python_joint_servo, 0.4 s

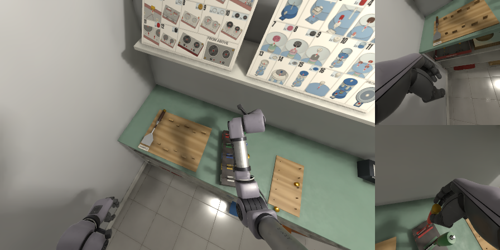R joints 13 1 97 -26 -80 72, 552 -351 323, 31 13 -94, 38 -92 0, 29, tips 14 25 124, 22 69 125, 5 70 125, -12 42 58, -27 39 54. L joints -50 28 132 11 -55 20, 195 337 214, -21 -1 -98, -98 4 21, 26, tips 15 -26 124, 22 -68 126, 5 -68 126, -11 -40 66, -27 -38 59. Torso joints 761. Base. Camera 221 -7 993, 44 -5 -90, -11 -99 0
right.servo_j([0.234, 0.021, 1.694, -0.457, -1.389, 1.253])
right.gripper.move(0.029)
right.move_thumb(0.014, 0.025, 0.124)
right.move_index(0.022, 0.069, 0.125)
right.move_middle(0.005, 0.070, 0.125)
right.move_ring(-0.012, 0.042, 0.058)
right.move_little(-0.027, 0.039, 0.054)
left.servo_j([-0.870, 0.496, 2.304, 0.184, -0.964, 0.350])
left.gripper.move(0.026)
left.move_thumb(0.015, -0.026, 0.124)
left.move_index(0.022, -0.068, 0.126)
left.move_middle(0.005, -0.068, 0.126)
left.move_ring(-0.011, -0.040, 0.066)
left.move_little(-0.027, -0.038, 0.059)
torso.move(0.761)
base.move(0.000, 0.000, 0.000)

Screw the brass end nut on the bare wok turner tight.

right.servo_j([0.186, 0.393, 1.785, 0.479, -1.232, 0.458])
right.gripper.move(0.031)
right.move_thumb(0.015, 0.024, 0.124)
right.move_index(0.022, 0.070, 0.125)
right.move_middle(0.005, 0.069, 0.125)
right.move_ring(-0.011, 0.040, 0.065)
right.move_little(-0.027, 0.038, 0.059)
left.servo_j([-0.870, 0.494, 2.303, 0.182, -0.965, 0.349])
left.gripper.move(0.027)
left.move_index(0.023, -0.068, 0.126)
left.move_ring(-0.012, -0.040, 0.065)
